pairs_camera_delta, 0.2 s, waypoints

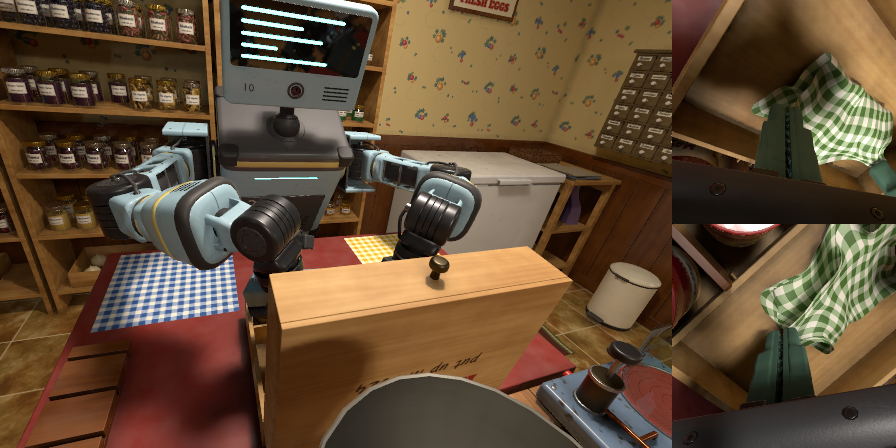R -57 185 523, 16 86 48, 98 -9 -17, 2. L 84 177 576, -33 90 29, -64 1 -77, 2. Base. Camera 468, 11 -89 -45

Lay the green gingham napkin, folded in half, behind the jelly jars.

R: position x=-1 y=+0 z=+2 rotation rx=+0.5 ry=-0.5 rz=+0.3 grip=+3 | L: position x=-1 y=+1 z=+3 rotation rx=+0.4 ry=+0.0 rz=-0.1 grip=-2
